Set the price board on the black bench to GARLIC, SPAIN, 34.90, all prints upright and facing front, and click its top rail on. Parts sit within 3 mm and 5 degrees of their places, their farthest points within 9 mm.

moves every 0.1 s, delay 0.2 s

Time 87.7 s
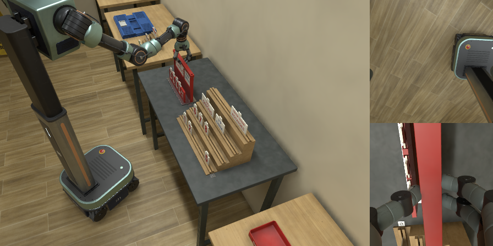C546 R494737613504600503593495537015t500483643i512515645m488515645e436691557 L308701705500600500576500435126t500575645i512426647m488426647e246658659

R500503498
R500500498
R500497498
hold
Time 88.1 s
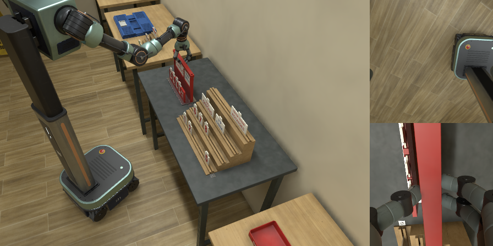C546 R494737613503600503593496537015t500483644i512515645m488515645e436691557 L309701706500600500576500435126t500575645i512426647m488426647e246658659

hold
hold
hold
R500499499t500526487i500480491m500480491
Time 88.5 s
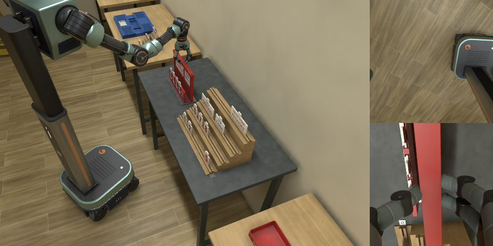C546 R494737613503600502593496537015t500483644i512515646m488515646e435691557 L309701706500600500576500435126t500575645i512426647m488426647e246657659

R500500499t500509497i500493498m500493498
R500501498t500499500i500501500m500501500
R500500498
R500494498t500499500i500501500m500501500
R499486498t500501500
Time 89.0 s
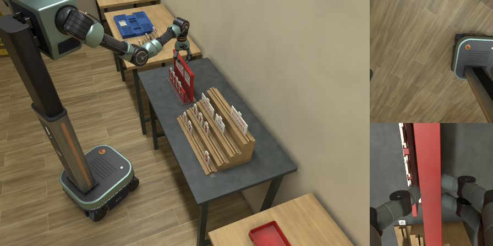C546 R494737613503600503593496537019t500481644i512517646m488517646e436691557 L309701706500600500576500435126t500575645i512426647m488426647e246657659

R495478497500500499500t500496500i500505500m500505500
R487476494501500497500t500485500i500516500m500516500
R475480489503500493500t500484500i500517500m500517500
R465487485504500490500t500488500i500513500m500513500
